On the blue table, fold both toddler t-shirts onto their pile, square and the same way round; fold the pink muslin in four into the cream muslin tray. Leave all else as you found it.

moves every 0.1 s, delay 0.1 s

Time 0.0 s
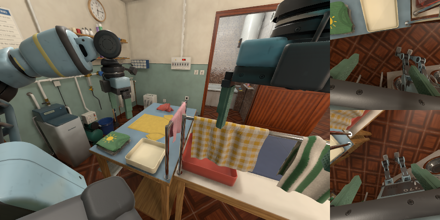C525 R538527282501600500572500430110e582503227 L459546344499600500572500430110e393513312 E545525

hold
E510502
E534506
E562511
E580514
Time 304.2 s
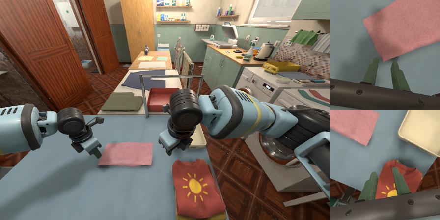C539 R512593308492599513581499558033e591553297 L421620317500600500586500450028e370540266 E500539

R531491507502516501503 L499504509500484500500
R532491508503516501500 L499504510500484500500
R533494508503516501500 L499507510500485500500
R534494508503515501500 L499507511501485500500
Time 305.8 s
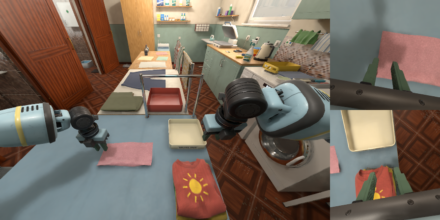C539 R545587316498597524600500509039e618551282 L420626327500600500600500500028e375543272 E500539

L501510501500500499500e502502503
Re501497499 L501515502500500498500e501504503
L502517503500500497500e502507502
L502518502e503508503
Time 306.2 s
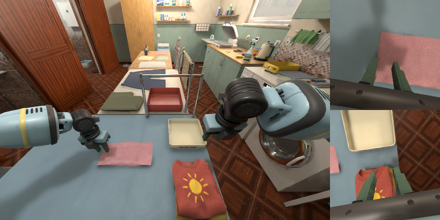C539 R545587316498597524600500509039e618550282 L421631328503600500600497500031e376545273 E500539

L501518500e503508504
L500513500
L500507500
L500505499
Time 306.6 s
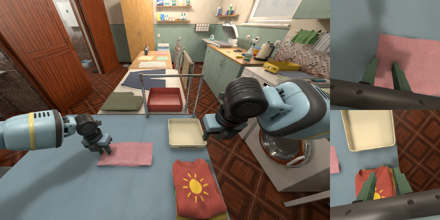C539 R545586316498597524600500509039e618549282 L421636328503600500600497500031e377547274 E500539

hold
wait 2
L500504499500500499500
L501504499500500498496
L502504499499500497500
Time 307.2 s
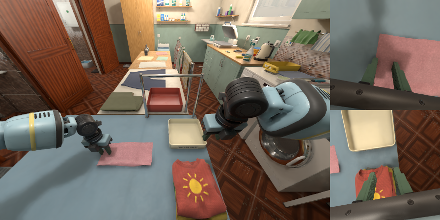C539 R545587316498597524600500509039e618550282 L421636328503600501600497500031e376547274 E500539

L502504499499500497495
L502503499
L503503499500500498496
hold
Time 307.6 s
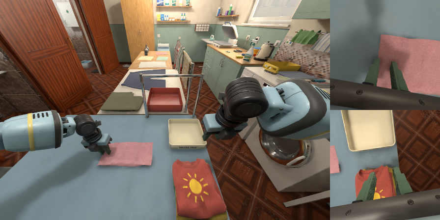C539 R545586316498597524600500509039e618550282 L422636328506600500600494501020e376547274 E500539

L503503499499500499494
L503503499499500500496
L503502500500500500493
L502502500500501499492
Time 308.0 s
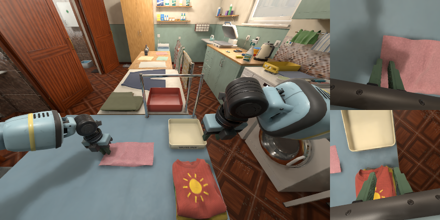C539 R545586316498597524600500509039e618550282 L423636328506600500600494501016e376548274 E500539

L502502499500500499492
L502502499500500500495
hold
L502502500
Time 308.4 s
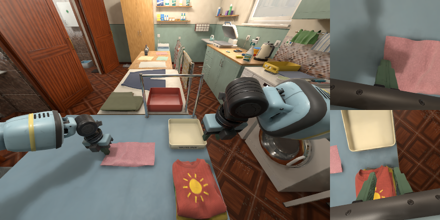C539 R545586316498597524600500509039e618549282 L424636327507600501600493500000e376548274 E500539

L502502500
hold
hold
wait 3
L501498499500500501510
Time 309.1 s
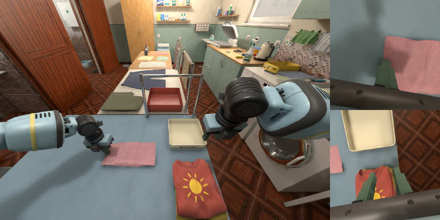C539 R545586316498597524600500509039e618549282 L424636328507600500600493500000e377548274 E500539

L502494499500500502514
L503493500500500503500
L505495500500500503512
L507498500
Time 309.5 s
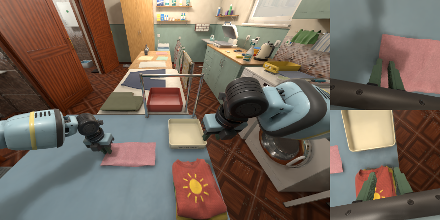C539 R545586316498597524600500509039e618549282 L425634327503600500600497500021e378546275 E500539

L508499500500500501510
L507500500500500502500
L505501500
L503504500
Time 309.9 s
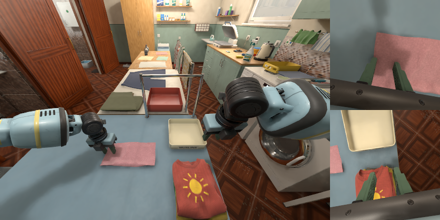C539 R545586316498597524600500509039e618549282 L428634327501600500600499500036e379546277 E500539

L501508500
L500509500
L500508500e503500503
Le503499503
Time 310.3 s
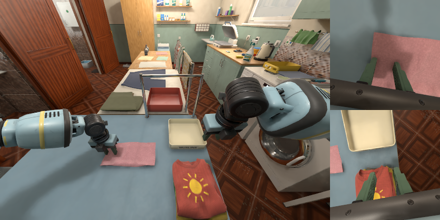C539 R545586316498597524600500509039e618550282 L429636328501600501600499500036e381547278 E500539

hold
hold
L500505499499500499494
L501505500500500499490
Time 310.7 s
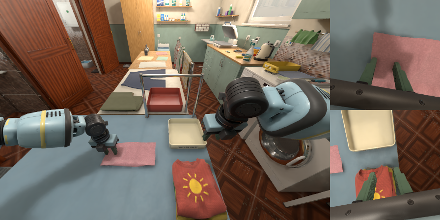C539 R545586316498597524600500509039e618550282 L429636328500600500600500500036e381546279 E500539

L502505499
L503505499500500499497
hold
L502505499
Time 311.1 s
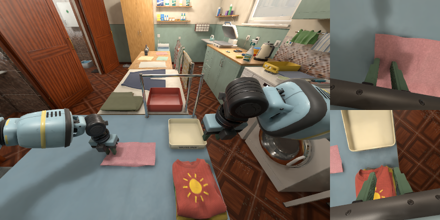C539 R545586316498597524600500509039e618550282 L429636328500600501600500501024e381546279 E500539

hold
hold
hold
hold
L502504499499500499494
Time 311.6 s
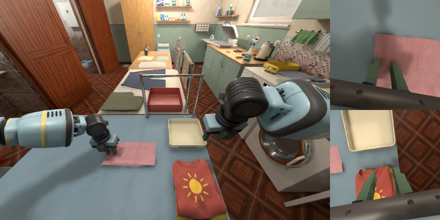C539 R545586316498597524600500509039e618549282 L429636328500600501600500501024e381546279 E500539

L503504499499500499490
L503504499500500499490
L502504499500500500493
L502504499500500500493
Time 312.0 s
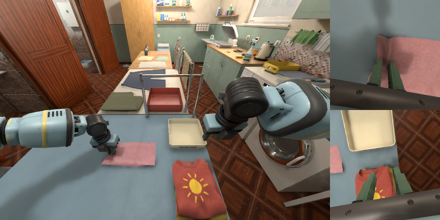C539 R545586316498597524600500509039e618549282 L430636328500600501600500501007e382547279 E500539

hold
L502504499
hold
L502504499
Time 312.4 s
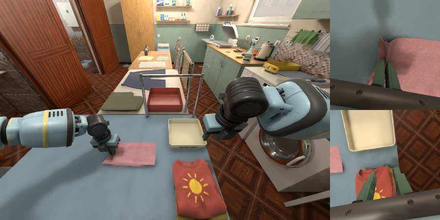C539 R545586316498597524600500509039e618549282 L431636328500600501600500501004e382547280 E500539

L502504499
L503504499
hold
hold
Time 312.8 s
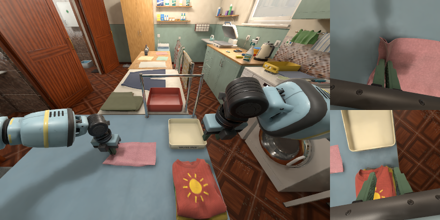C539 R545586316498597524600500509039e618549282 L431636328500600501600500501004e382547280 E500539

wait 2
L501501499
L501498499
L501493499500500501495
L501488499500500502500
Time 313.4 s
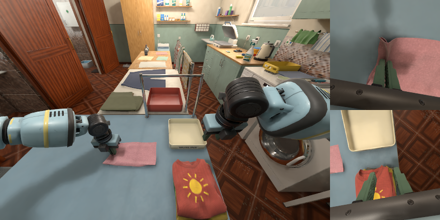C539 R545586316498597524600500509039e618549282 L432635327500600500600500501003e382546280 E500539

L503486500500500502500
L504485500500500502500
L505485500500500503500
L506484500500500504500
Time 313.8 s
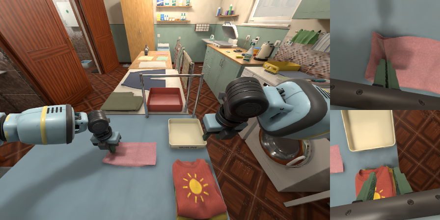C539 R545586316498597524600500509039e618549282 L433630327497600500600503501002e383544280 E500539

L510483500499500505500
L514482500499500505500e514486510
L516483500500500505500
L517485500500500505500
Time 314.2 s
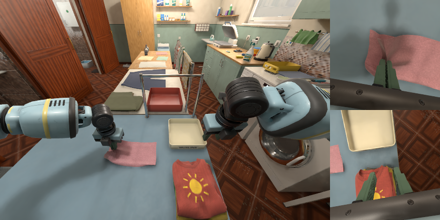C539 R545586316498597524600500509039e618549282 L438622327490599500599510501002e388538284 E500539

L519489499500500506500
L520492500500500506500
L522494500500500507500
L524494500500500507500
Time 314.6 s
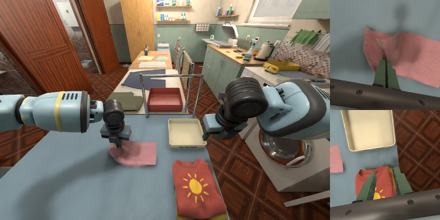C539 R545587316498597524600500509039e618550282 L446617327481598500598519501002e398536290 E500539

L525496500500500507500
L525498500500500506500e531496513
L524501500500500506500e532498512
L523504500500500507500e533501511
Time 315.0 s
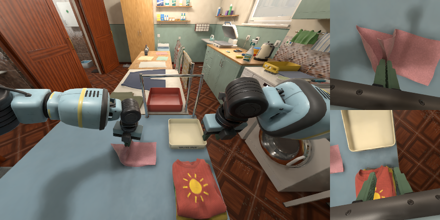C539 R545587316498597524600500509039e618549282 L457616328472596500596528501002e411534296 E500539

L523508499500500507500
L523511499500500507500
L522512500500500506500
L520512500500500507500
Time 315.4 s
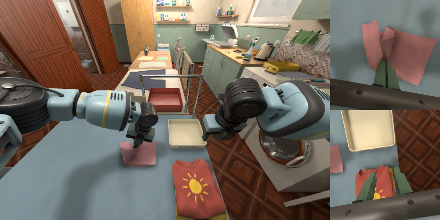C539 R545587316498597524600500509039e618550282 L465619328463593500593537501002e422537299 E500539

L518514499500501507500
L516516499501501507500
L513514500501500506500
L509510500500500504500
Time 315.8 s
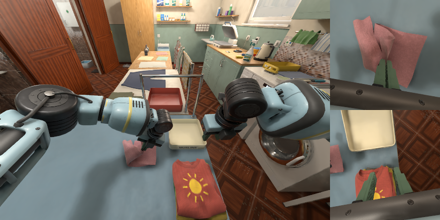C539 R545587316498597524600500509039e618550282 L474626328452588500588548500002e438544301 E500539

L504506500500500502500
hold
hold
hold
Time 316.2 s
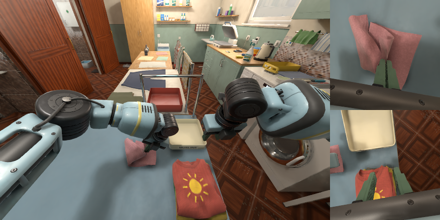C539 R545587316498597524600500509039e618550282 L476628328450587500587550500002e441545301 E500539

L497495500500500498500
L493490500500500496500
L488485501500500495500e478484499
L484483500500500494500e474483498
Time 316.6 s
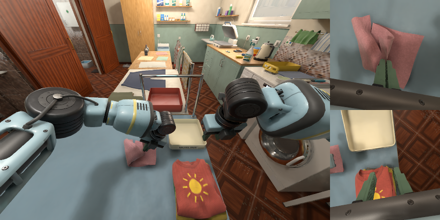C539 R545587316498597524600500509039e618550282 L473624328454589500589546501002e435541301 E500539

L482483500499500492500e468484496
L481484500499500491500e465487494
L479486500500500492500
L477487501500500492500
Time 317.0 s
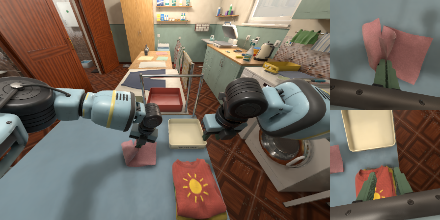C539 R545587316498597524600500509039e618550282 L465617328465594500594535500002e420535298 E500539

L476490501500500492500
L475493500500500492500
L475497500500500491500
L474502500499500490500
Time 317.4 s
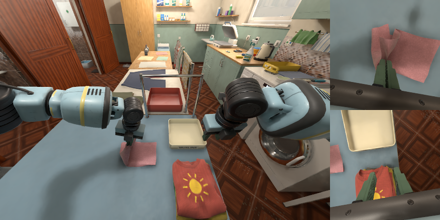C539 R545587316498597524600500509039e618550282 L454614328477597501597523500002e404534293 E500539

L473506500499500490500
L473508499500500490500e464506479
L476509499500500490500e469506480
L480509499500500490500e473508481
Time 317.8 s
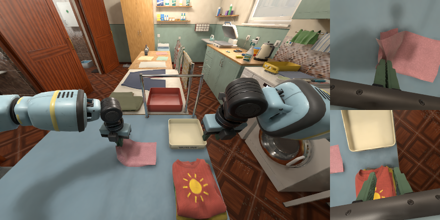C539 R545587316498597524600500509039e618550282 L443617327493600500600507500002e389537284 E500539

L483510500500499492500e480509485
L485511500500499493500
L487513500500500493500
L489513499500500493500
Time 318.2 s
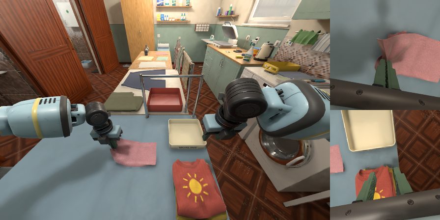C539 R545587316498597524600500509039e618550282 L436622327504600500600496501002e381541278 E500539

L493510500500500495500
L496508500500500496500
L498505500
hold
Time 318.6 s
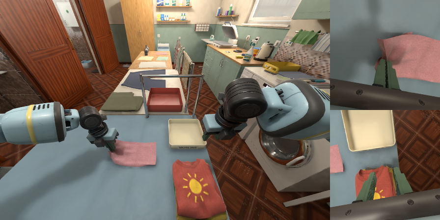C539 R545587316498597524600500509039e618550282 L434626327510599500599490501002e378544276 E500539

hold
R496500500500498500500 L500503500
R492501501500497500500 L500506500500500501500
R488502502499495500500 L498509500500500502500
R485502503498493500500 L498511500500500502500
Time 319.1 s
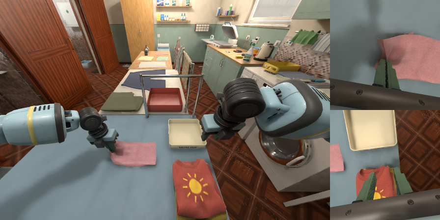C539 R543587316498597524599500512039e617550283 L434627327510600500600490501002e378545276 E500539

R483502503498493500500 L497512500500500502500
R483503502498493500497 L497511500500500502500
R483503502498493500500 L497509500500500502500
R483503503499492500500 L497508500500500502510
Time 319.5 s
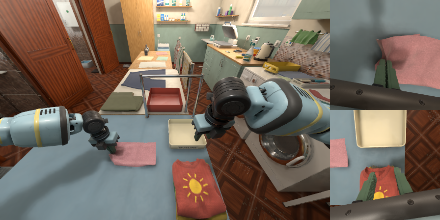C539 R535588317495598520597500523036e610551288 L433632327506600500600494501002e380547277 E500539

R483504503499492500500 L497506500500500502505
R483504503498492499500 L497503500500500502500
R483504503498491499500 L496501500
R484504504499490499500 L496501500500500501516
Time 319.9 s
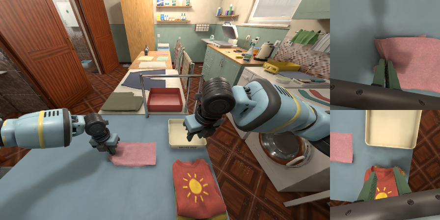C539 R528590319494598517594500534036e603552292 L431634327503600500600497501004e380547278 E500539

R484505504499490500500 L495502500500500501500
R483506504499490500497 L495501500500500502523
R483506504498490499500 L495501500e501496501
R483506504498490499500 L496500501500500501506
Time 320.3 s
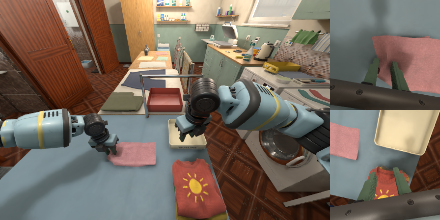C539 R521592321492599514588500548033e597553295 L429635327501600500600499501028e380547278 E500539

R483506505499489499500 L496500501500501501500
R482508505499489499500e485499506 L497499500500502501500
R481509505500489499500 L497495500500503501500
R479509506500488498500 L497491500500505500500
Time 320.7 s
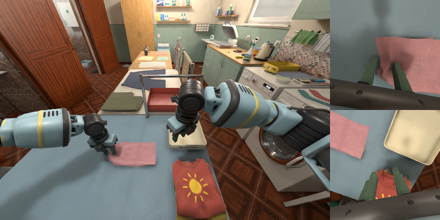C539 R514595322492599511580500560033e592553297 L428635327500600500600500499034e380546278 E500539

R478511507500488498500 L497487501500506500500
R478512507500488498500 L497484501500505500500
R479512507500488498500 L498482501500505500500
R480512507500488498500 L498483500500506500500
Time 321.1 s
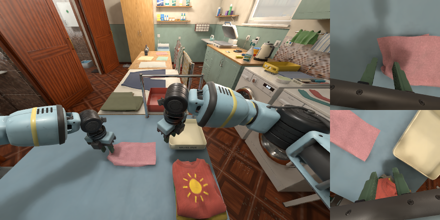C539 R504600325494599510566497575033e580555300 L426628327500600500600500491034e378543276 E500539

R482511507501488498500 L499487501500507500500
R485511507501488498500 L499491501500508500500
R487510506500490498500 L500494502501512501500
R488509506500491498500 L500497502501516501500
